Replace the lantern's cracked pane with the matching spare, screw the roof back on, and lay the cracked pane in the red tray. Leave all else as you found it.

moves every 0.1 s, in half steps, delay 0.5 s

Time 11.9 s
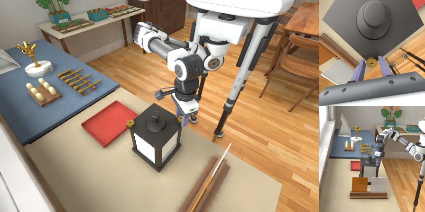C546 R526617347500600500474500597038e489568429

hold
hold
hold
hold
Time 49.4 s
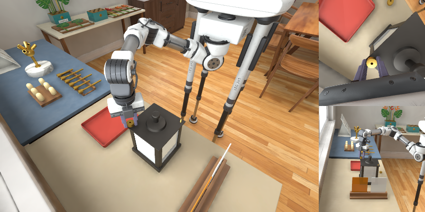C546 R478617342500600500593500537027e490566432

R500500500500370500500
R500500500500370500500
R500500500500370500500
R500500500500368500500e497510498
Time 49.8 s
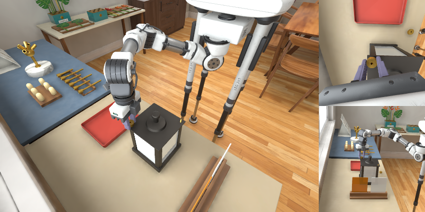C546 R478617342500600500532500595027e488572431

R500500500500368500500e501494498
R500500500500370500500
R500500500500370500500
R500500500500370500500e500500500
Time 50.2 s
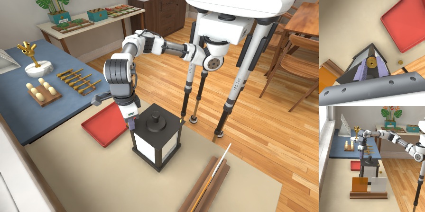C546 R478617342500600500446500584027e486577430

R500500500500370500500
R500500500500370500500e500500500
R500500500500368500500
R500500500500368500500e503488502
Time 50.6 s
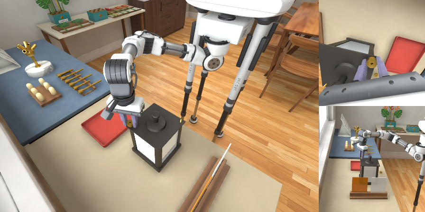C546 R478617342500600500401500511027e486578430

R500500500500370500500
R500500500500370500500
R500500500500370500500e500498503
R500500500500368500500
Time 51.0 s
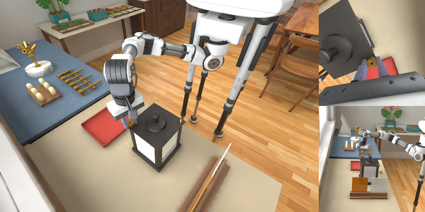C546 R478617342500600500429500429027e486579430

R500500500500370500500
R500500500500370500500
R500502500500378500500
R500502500500418500500
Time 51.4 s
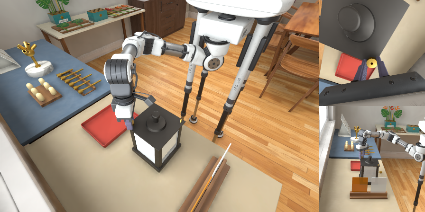C546 R478617342500600500511500401027e486579430

R500502500500464500500
hold
hold
R500502500500502500511
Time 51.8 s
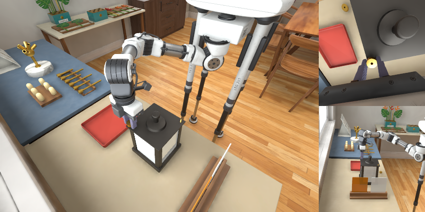C546 R478617342499600500584500446027e485580430

hold
hold
hold
hold
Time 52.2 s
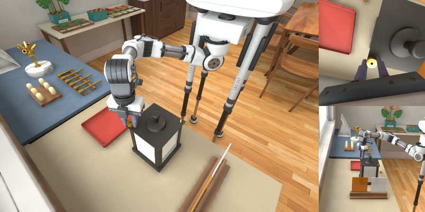C546 R478617342499600500598501480027e485581429

hold
R500498500500508500500
R500498500500546500500
R500500500500588500500e505480504
R500500500500614500500
R499500502500620500500
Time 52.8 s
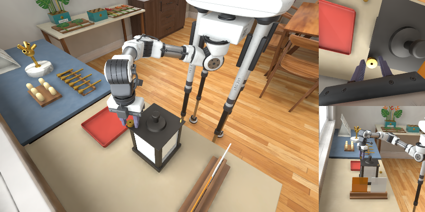C546 R478617342499600500598501479038e485582429

R500500500500622500500
R500500500500622500500
R500500500500622500500
R500500500498622499500
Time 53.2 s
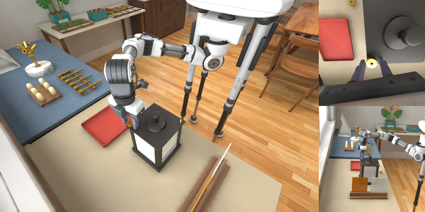C546 R478617342499600500583501444038e485580430

R500500500498620499500
R500498500500620500500
R500500500500622500500
R500500500500622500500
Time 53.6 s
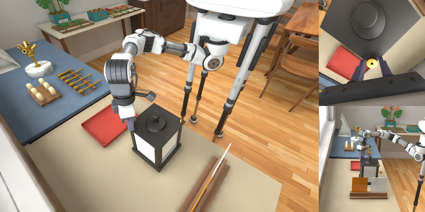C546 R478617342500600501524501403038e487576430

R499500502500622500500e503492502
R500498500500620500500
R500500500500620500500e500500500
R500500500500620500500e498502499
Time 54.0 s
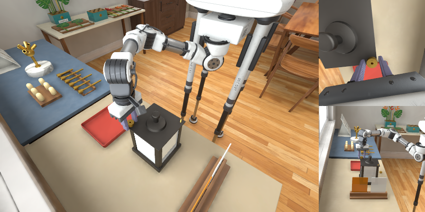C546 R478617342500600500436500423038e488571431

R500500500500622500500
R500502500500622500500e498504499
R500500500500622500500
R500500500500620500500e500500500
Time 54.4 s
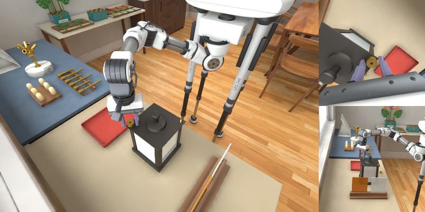C546 R478617342500600500400500495038e489568431

R500498500500622500500e498504499
R500500500500622500500
R500502500500622500500e498502499
R500500500500620500500e498502499
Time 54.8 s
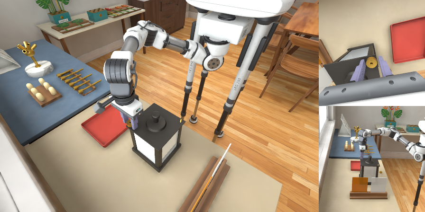C546 R478617342500600500429500571038e489568431

R500500500500620500500
R500500500500622500500e500502497
R500498500500622500500
R500500500500614500462e503494500
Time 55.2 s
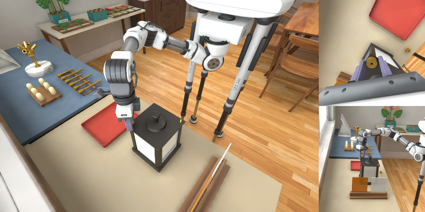C546 R478617342500600500505500600038e489568432

R499500502500574500500
R500500500500532500500
hold
hold
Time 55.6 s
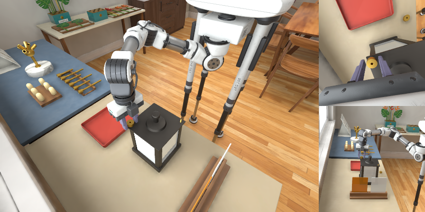C546 R478617342499600500577501564038e489568431

hold
R500500500500492500500
R500498500500450500500
R500498500500404500500
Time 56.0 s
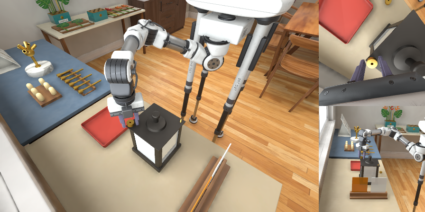C546 R478617342499600500597500525033e490566432

R500496500500376500500
R500496500500370500500
R500494500501370498500
R500494500501370498500
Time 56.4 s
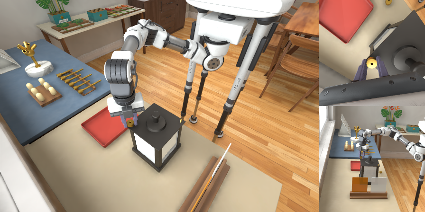C546 R478617342500600500596500529027e490567431

R502494501500370500500
R502494501500368500500e492526494
R502494501500368500500
R502494501500370500500
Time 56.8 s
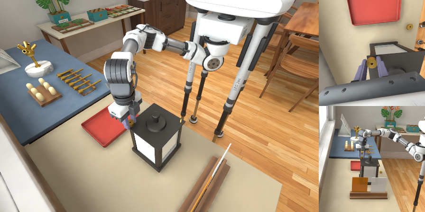C546 R478617342500600500543500590027e488571431

R502494501500370500500e502496501
R502494501500370500500
R500494503500370500500
R500494503500370500500e502492501
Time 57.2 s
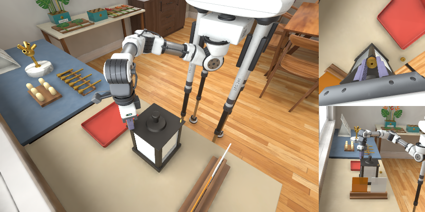C546 R478617342500600500456500590027e486576430

R500494503500368500500
R500494503500368500500
R500494503500370500500e500500497
R499494502500370500500e504484501
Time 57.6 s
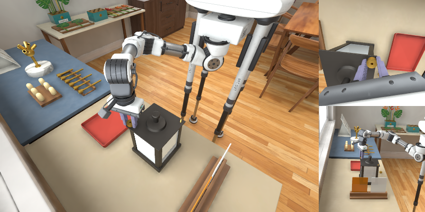C546 R478617342500600500403500523027e486578430

R499494502500370500500
R499494502500370500500
R499494502500370500500e501492498
R499494502500370500500
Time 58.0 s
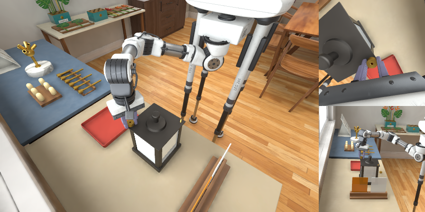C546 R478617342500600500422500438027e486579430

R499494502500370500500
R499494502500368500500
R500494500500368500500
R500494500500378500500
